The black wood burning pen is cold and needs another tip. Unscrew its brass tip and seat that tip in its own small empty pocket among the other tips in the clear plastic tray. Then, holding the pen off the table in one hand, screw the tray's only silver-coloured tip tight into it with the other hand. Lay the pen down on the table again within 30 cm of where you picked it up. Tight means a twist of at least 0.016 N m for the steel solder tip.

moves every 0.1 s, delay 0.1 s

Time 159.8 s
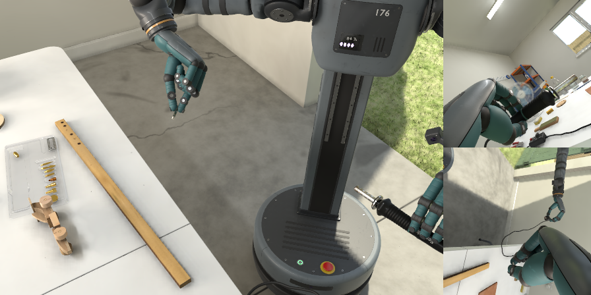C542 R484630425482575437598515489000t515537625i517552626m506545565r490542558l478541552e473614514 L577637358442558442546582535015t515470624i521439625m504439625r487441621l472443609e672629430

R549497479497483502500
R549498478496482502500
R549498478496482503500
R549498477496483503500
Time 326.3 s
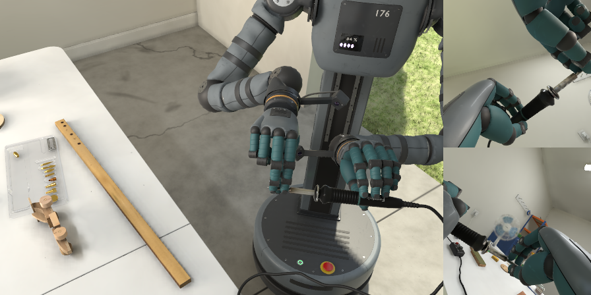C542 R525632375486567427486425435003t515538625i524556625m507555626r490540566l479539560e498655470 L558632370497508400503600508015t515470624i521439626m504439626r487442621l472443609e628658431

Rt500500499i499495500
Rt500507498i499499499m500496498
Rt501512497i499498499m499494498r500500498l500501498
Rt501513496i499498498m499494498r500500497l501500497
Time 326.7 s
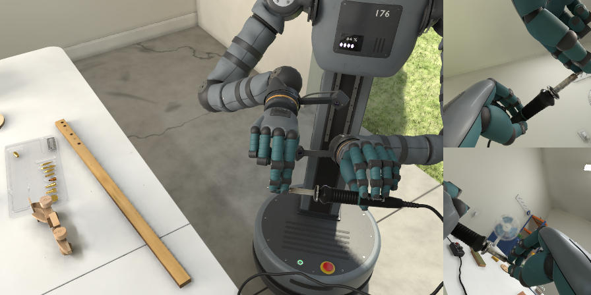C542 R525632375486567427486425435002t515537625i524554626m507554625r490540566l479539559e498655470 L558632370497508400503600508015t515470624i521439625m504439626r487442621l472443609e628658431

Rt501511497l501500497
Ri499496498m500493497r500500497l501501497
Rr500500497l501500498
Rl500500498
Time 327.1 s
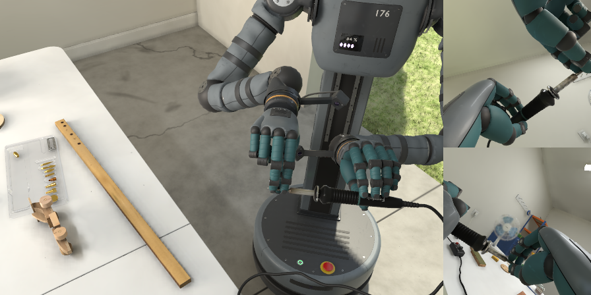C542 R525632375486567427486425435000t515539625i524554625m507554626r490540561l479540555e499655470 L558632370497508400503600508015t515470624i521439625m504439626r487442621l472443609e628658431

Ri499497499r500500497l500500498
Rt501508497i499498499m499495498
Rt500503499i500499500m500498499r500501500l501500500
Rt500499500i500501500m500501500r500500502l501500501
Rt500499500
Rt500498500i500502500m500502500l500500501
Rt500498500i500503500m500503500
Rt500495500i500505500m500506500r500500501l500500501
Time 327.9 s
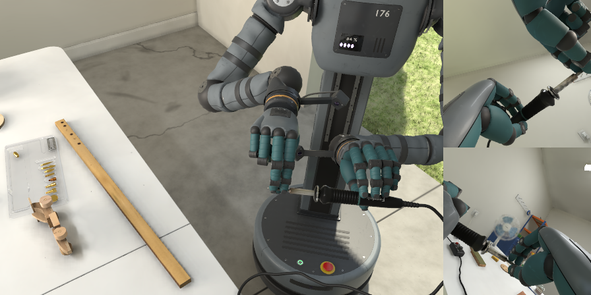C542 R525632375486567427486425435005t515536625i523556625m507556626r491540561l479540555e498655470 L558632370497508400503600508015t515470624i521439625m504439626r487442621l472443609e628658431

Rt500497499i500503500m500504499r500500502l500500502
Rr499500503l500500503
Rm499500500r499501503l500500502
Ri500501500r500500502l500500502
